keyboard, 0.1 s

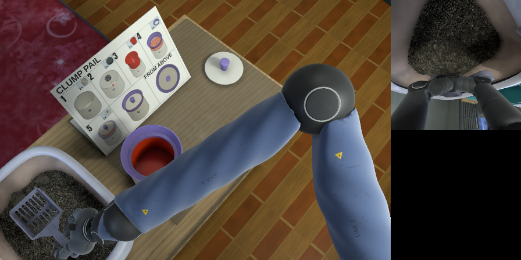R -349 1022 135, -61 79 4, -9 -2 -100, 0, tips 0 -4 166, 15 -26 117, -15 31 178. Base. Camera 1173, 0 92 40, 100 0 0

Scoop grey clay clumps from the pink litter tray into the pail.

> a1 r8 s2 k2 l3
